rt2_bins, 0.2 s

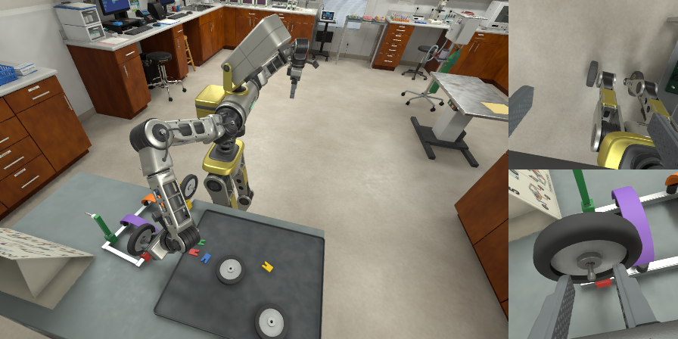R -81 -594 170, -77 13 -62, 18 98 -1, 38. L 267 241 388, 0 0 -100, 0 -100 0, 110. Base. Camera 317 -923 883, -14 73 -67, 97 23 5

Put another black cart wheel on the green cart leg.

0 166 121 133 106 113 110 158 128 128 128 128 128 128 0 128 128 128
